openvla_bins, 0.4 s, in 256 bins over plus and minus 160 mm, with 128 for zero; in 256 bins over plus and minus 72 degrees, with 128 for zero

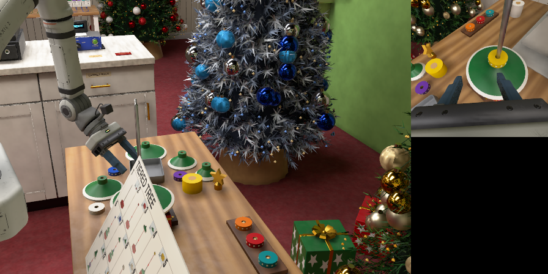R -215 74 1195, 69 72 -2, -43 38 -82, 64. Camera 1429, 0 -91 -41

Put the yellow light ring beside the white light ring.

149 155 93 128 129 128 148
